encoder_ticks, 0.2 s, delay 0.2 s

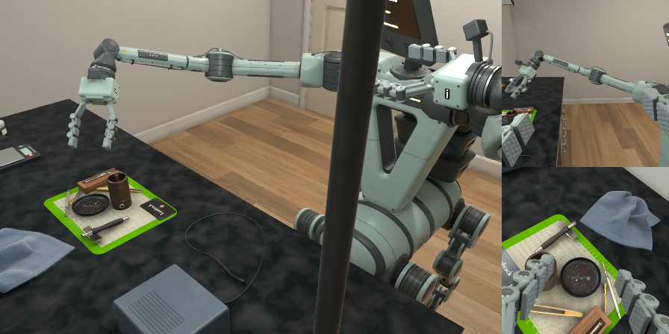R joints 87 57 -63 51 -73 76 -48, 738 -459 160, 56 46 -69, 63 -77 0, 73. L joints 60 43 -7 107 -45 79 -9, 422 121 403, -11 -99 -7, -96 9 25, 116. Torso joints 236. Camera 1125 486 644, -60 -61 -51, -71 70 -1
3037,2699,1331,2627,1217,2909,1506,73,2727,2532,1967,3271,1531,2949,1948,116,236

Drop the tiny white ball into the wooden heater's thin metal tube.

3045,2667,1320,2578,1204,2931,1474,36,2726,2532,1966,3270,1531,2949,1948,116,236
